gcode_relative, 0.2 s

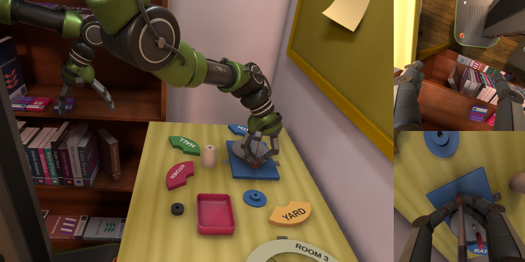R 569 -47 850, 0 0 -100, -81 58 0, 10, tips 0 -14 145, 12 13 147, -12 13 147. L 107 221 913, 10 0 -100, -100 0 -10, 126, tips 0 75 145, 12 -74 147, -12 -74 147. Camera 174 -642 1339, 28 81 -51, 96 -28 7

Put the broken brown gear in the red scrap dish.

T1 G91 G1 X0.2 Y-0.6 Z29.5 A0.0 B0.0 C0.0 S0.0
